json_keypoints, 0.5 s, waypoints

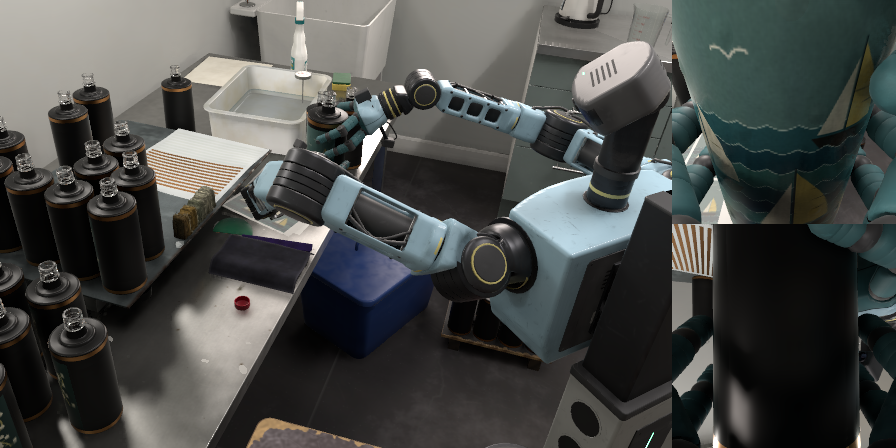R 576 228 287, 35 81 -47, -92 39 0, 87, tips 19 -51 131, 19 52 131, -19 50 131, -19 -48 131. L 577 220 210, 49 -86 -13, -87 -49 -2, 74, tips 18 45 131, 19 -46 133, -19 -46 132, -19 46 133. Camera -479 790 885, 72 -41 -57, -47 -88 5
{"right": {"points": [534.5, 130.4, 343.6, 625.3, 206.6, 287.1, 527.1, 248.6, 286.7], "thumb": [18.8, -51.0, 130.8], "index": [18.6, 52.1, 131.2], "middle": [-18.6, 50.0, 130.8], "ring": [-18.6, -48.1, 131.1]}, "left": {"points": [518.6, 323.3, 225.4, 536.3, 196.7, 208.9, 618.1, 242.7, 210.9], "thumb": [18.4, 44.5, 130.8], "index": [18.6, -45.6, 132.7], "middle": [-18.6, -46.2, 131.5], "ring": [-18.6, 45.5, 132.7]}}

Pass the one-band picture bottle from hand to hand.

{"right": {"points": [529.4, 118.2, 345.4, 631.9, 189.1, 288.8, 510.9, 241.1, 288.1], "thumb": [18.8, -66.2, 130.9], "index": [18.6, 66.3, 131.2], "middle": [-18.6, 66.0, 130.9], "ring": [-18.6, -66.2, 131.2]}, "left": {"points": [518.3, 323.1, 227.1, 542.4, 200.1, 211.1, 611.2, 238.8, 212.7], "thumb": [18.5, 7.8, 122.9], "index": [18.6, 3.0, 120.8], "middle": [-18.6, 7.8, 115.5], "ring": [-18.6, -2.3, 121.8]}}
